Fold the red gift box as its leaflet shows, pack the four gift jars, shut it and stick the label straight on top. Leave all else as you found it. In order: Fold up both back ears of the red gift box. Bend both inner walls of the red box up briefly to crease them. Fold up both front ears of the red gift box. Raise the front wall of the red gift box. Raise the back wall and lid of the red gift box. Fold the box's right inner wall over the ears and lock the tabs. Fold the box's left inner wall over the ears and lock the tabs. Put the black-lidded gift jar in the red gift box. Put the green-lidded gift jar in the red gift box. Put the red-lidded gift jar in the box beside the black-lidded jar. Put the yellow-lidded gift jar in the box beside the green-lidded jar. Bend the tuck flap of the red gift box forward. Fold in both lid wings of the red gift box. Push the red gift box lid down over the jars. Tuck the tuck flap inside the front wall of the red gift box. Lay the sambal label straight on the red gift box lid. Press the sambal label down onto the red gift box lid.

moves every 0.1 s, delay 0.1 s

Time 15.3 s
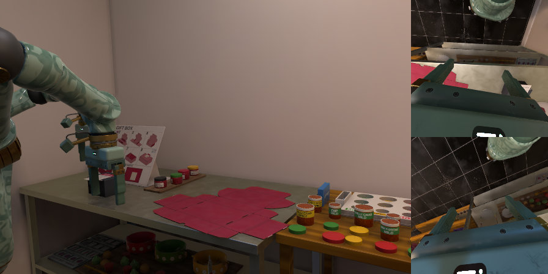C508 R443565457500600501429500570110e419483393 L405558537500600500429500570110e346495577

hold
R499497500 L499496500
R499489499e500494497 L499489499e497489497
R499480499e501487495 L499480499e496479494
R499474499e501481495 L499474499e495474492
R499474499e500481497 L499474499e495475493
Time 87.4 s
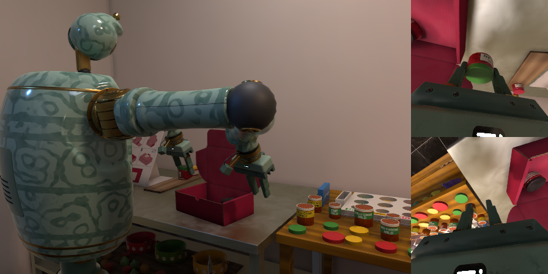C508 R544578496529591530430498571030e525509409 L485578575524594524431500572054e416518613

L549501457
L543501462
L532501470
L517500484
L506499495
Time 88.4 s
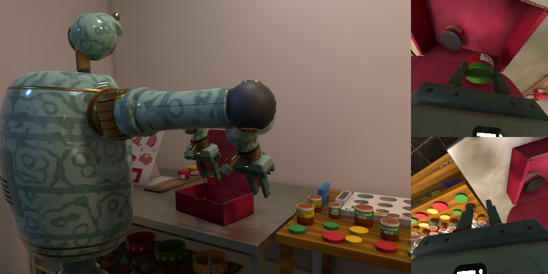C508 R544578496529591530430498571030e525509409 L507580556525594524430500571054e442519593

L499544500
L499543500
L499533499
L499520500500501500513
L500509500
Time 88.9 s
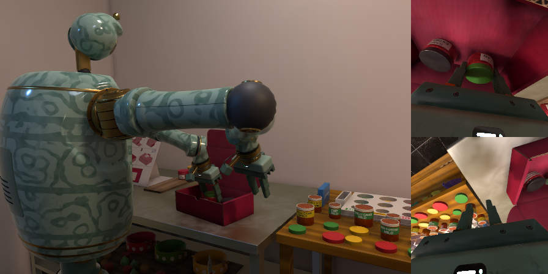C508 R544578496529591530430498571030e525509409 L507600556524594524430500572057e441531590

hold
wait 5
L499500501
hold
hold
L499499500
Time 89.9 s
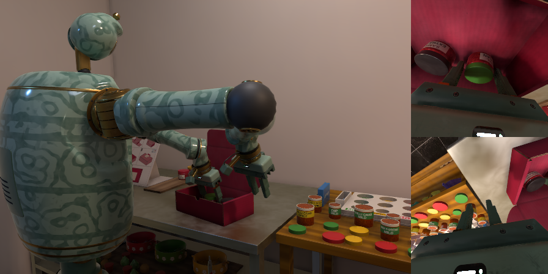C508 R544578496529591530430498571030e525509409 L507602557524594524431500572067e441533590

hold
L499495499
L497473497
L493450498
L482443507
L471452518500499500500
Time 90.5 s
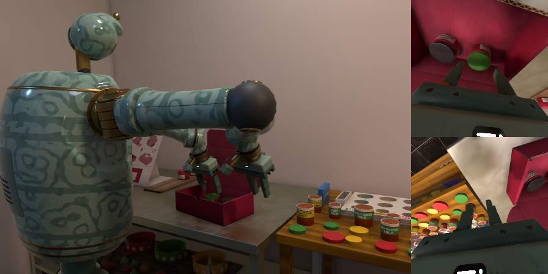C508 R544578496529591531430498571030e525509409 L505588556525594524431500572067e441526592

L461470532500498500500
L455488542500497501509
L452497547500496501500
L452499548500496501500
L453500549500496500500
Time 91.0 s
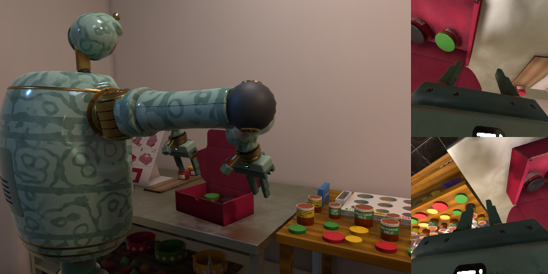C508 R544578496529591531430498571030e525509409 L484578575524594524428501569076e422516609

L457500551500496501500
L469500556501496501500
L482501562501497501500
L494501566500497500500
L502501567500496500500
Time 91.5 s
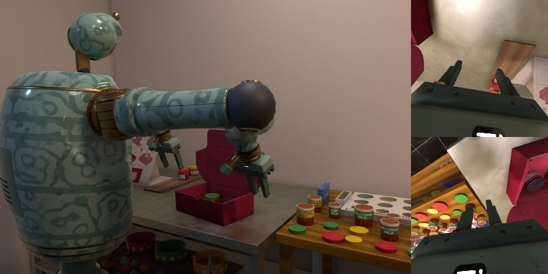C508 R544578496529591531430498571030e525509409 L467578603522594526424500565076e393516620

L506501566501496500500
L507501566501496500500
L507505566501496500500
L507509563501497499500
L507513553501497499500
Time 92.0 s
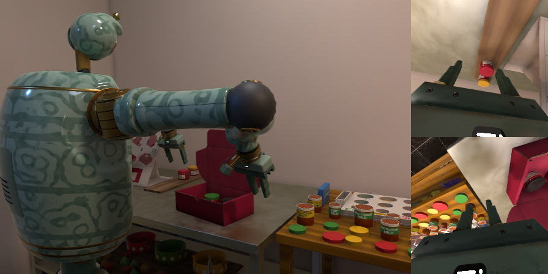C508 R544578496529591531430498571030e525509409 L470580637520594527419500559076e387518620

L505515540
L503510522
L501504507500499500500
hold
L500499499
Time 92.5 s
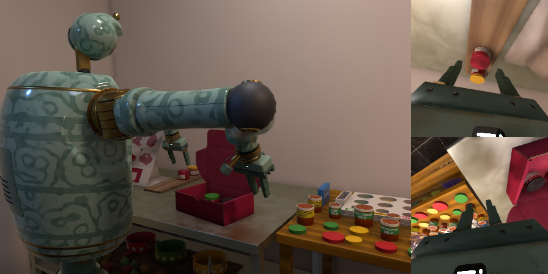C508 R544578496529591530430498571030e525509409 L471585651519594527418500557076e391522619

L500501500
L502511504
L504523508
L506529510501500500500
L506527509
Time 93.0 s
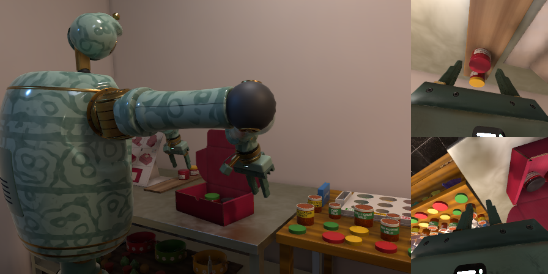C508 R544578496529591530430498571030e525509409 L472591654519594528418500557076e393524619

L504522506
L503516504
L502508503
hold
L499500500
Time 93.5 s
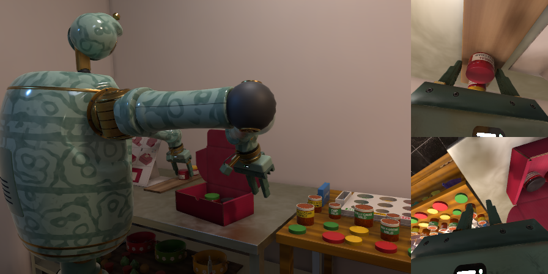C508 R544578496529591530430498571030e525509409 L474600656519594528418500557076e398529617

L499499499500500499468
hold
hold
L500500500
hold
hold
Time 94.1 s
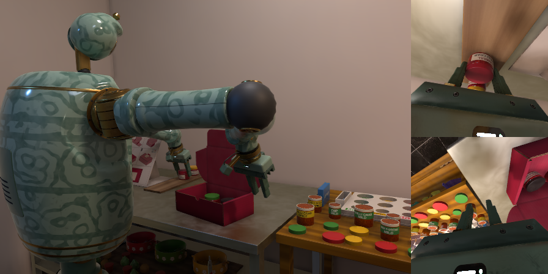C508 R544578496529591530430498571030e525509409 L474600656520594528418500557054e397529617

L499485498
L499469495
L498452487
L496445476
L494457459500501501500e484477505
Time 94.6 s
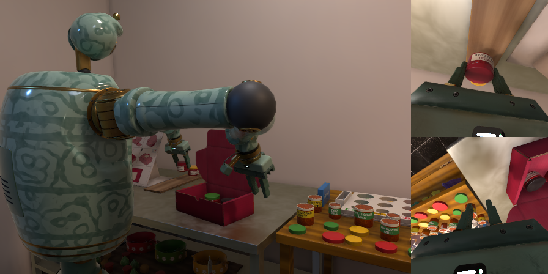C508 R544578496529591530430498571030e525509409 L473586653520594529418500557054e394525619

L492476445500503501500e486485503
L490491436499503501500e488492502
L489497433499503500500e494496501
L490501432499503500500e501498500
L491500432499504500500e508497499
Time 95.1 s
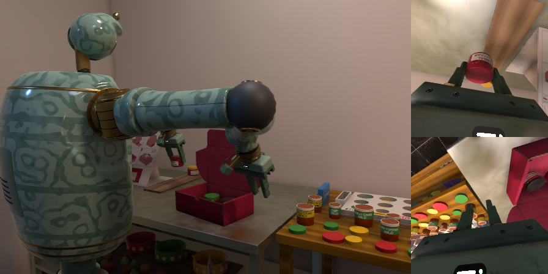C508 R544578496529591530430498571030e525509409 L470577623521594528420500560054e387518620

L492500432499504501500
L495500432499503501500
L505501433500503501500
L517501435500503500500
L528501439499503500500
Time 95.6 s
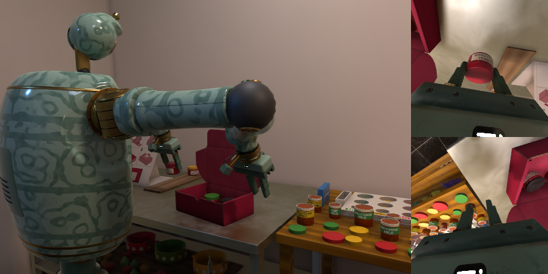C508 R544578496529591530430498571030e525509409 L470578589522594527424499565054e398517619

L535501442499504500500
L538501444499504500500
L538501444500504500500
L539500444500503500500
L539500444499503499500e546505455
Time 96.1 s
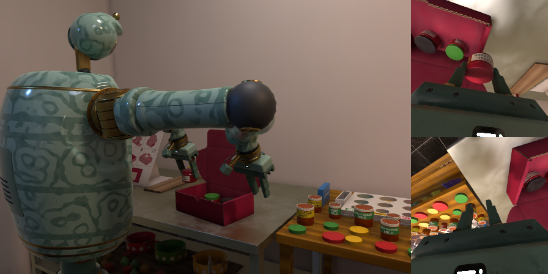C508 R544578496529591530430498571030e525509409 L489579560523594525428499569054e429516604

L539501444499503499500e541508452
L537501446
L532500454
L525500464499501499500
L514500480
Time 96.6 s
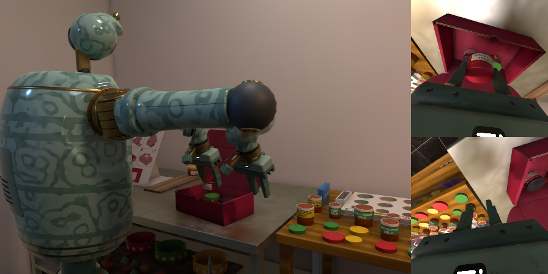C508 R544578496529591530430498571030e525509409 L508579534524594525430499571054e451518580

hold
hold
hold
L500499500
hold
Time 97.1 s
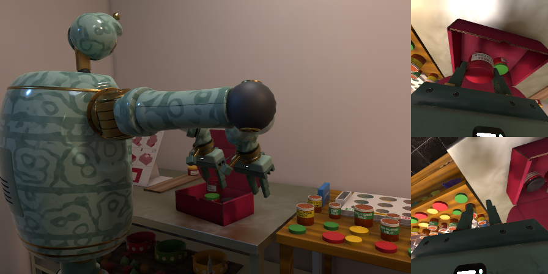C508 R544578496529591530430498571030e525509409 L511580531525594524430500572054e453518575

L500509500
L499527500
L499540499
L500543499
L500537500
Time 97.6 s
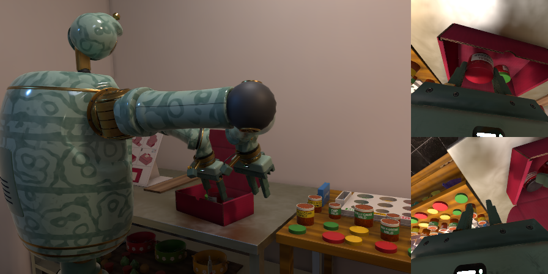C508 R544578496529591530430498571030e525509409 L511592531524594524430500572054e453525573

L499526500
L499514499500500500513
L499505499
hold
hold
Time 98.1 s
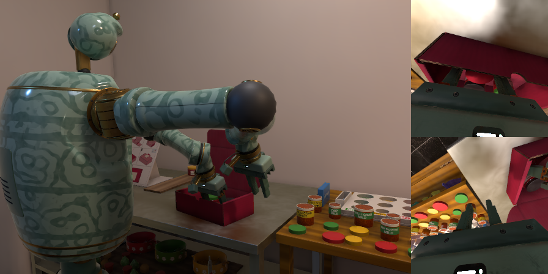C508 R544578496529591531430498571030e525509409 L511601531524594524430500572067e452532571

L500500501
hold
hold
hold
L496471498
L491444498
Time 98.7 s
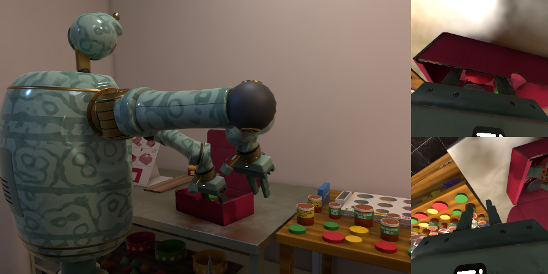C508 R544578496529591530430498571030e525509409 L510601531524594524430500572067e452532571

L482439512
L473454530
L466473547501498500500
L462489557502496499500e464490552
L460497561502495499500
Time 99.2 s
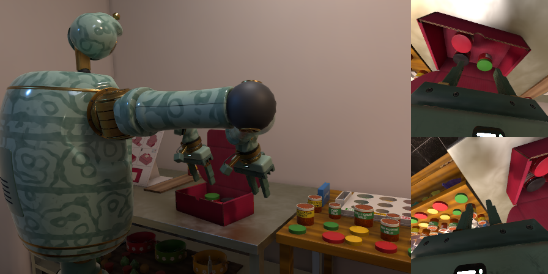C508 R544578496529591531430498571030e525509409 L498578544525594525429500571067e447516587

L460499561502494499509
L460499562502494499500
L460499562503494500500
L461499563503493499500
L465499564503493499500e437505528
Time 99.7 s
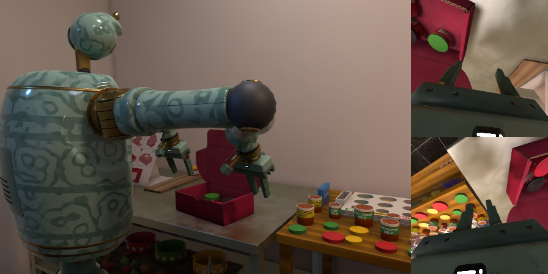C508 R544578496529591531430498571030e525509409 L478578575525592530423500564076e420514610

L475500567502494499500e441505520
L488500570502494499500e450504513
L502499571503494499500
L511499571503494499500
L515499570503494498500
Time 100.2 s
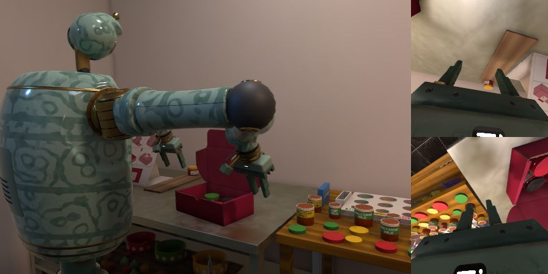C508 R544578496529591531430498571030e525509409 L470578610523590536416499555076e393516620

L515500571503493498500
L516500571503494498500
L516500571503494498500
L516504569503494498500
L516509567503494497500
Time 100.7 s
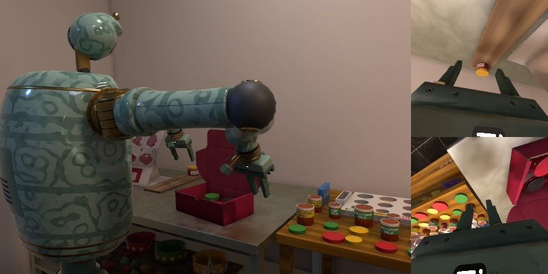C508 R544578496529591530430498571030e525509409 L477578647520588542411499545076e393519619

L513516556502495498500
L510518542502496498500
L506513522
hold
hold
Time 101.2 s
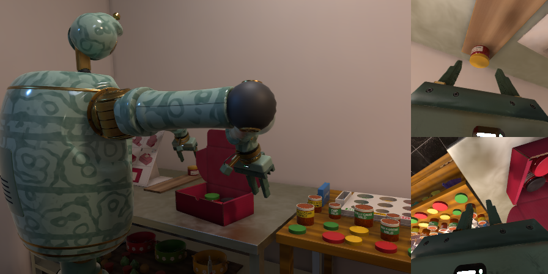C508 R544578496529591530430498571030e525509409 L481585669519587545408500539076e405524616

L500499499
L501501501
L503511506
L506521511
L507526514
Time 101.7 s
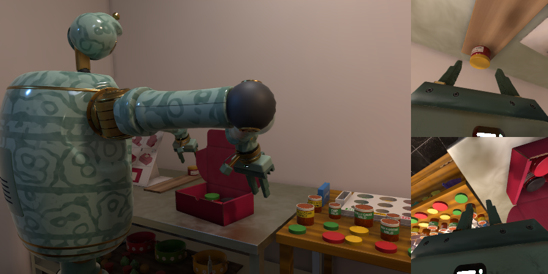C508 R544578496529591530430498571030e525509409 L482588671520587546408500539076e406525615

L506526514
L505521511
L504515508
L502508504
hold
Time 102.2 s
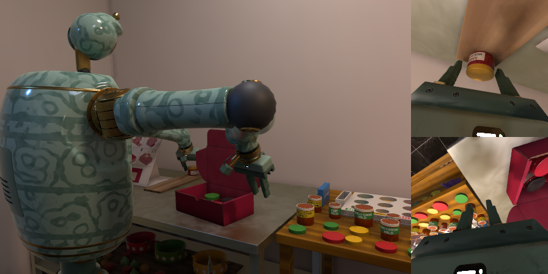C508 R544578496529591530430498571030e525509409 L485599677520587546408500539076e418532609

hold
L500499500501499500468
hold
L501499500500500500500
L500499500
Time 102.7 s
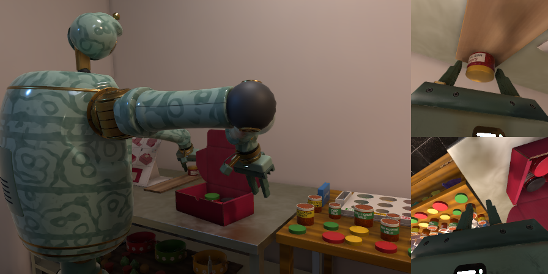C508 R544578496529591530430498571030e525509409 L485600677519586547408500538076e419532608

hold
hold
hold
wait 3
L499485498
L498468495e480481516
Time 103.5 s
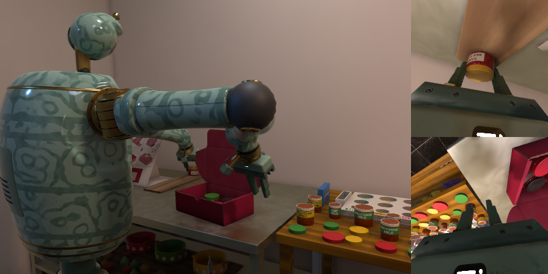C508 R544578496529591530430498571030e525509409 L485600677519587546408500539054e420532608

L496451488e471472521
L494446477500501500500e467470520
L491457460500505500500
L487474445499509500500
L484490437499512501500
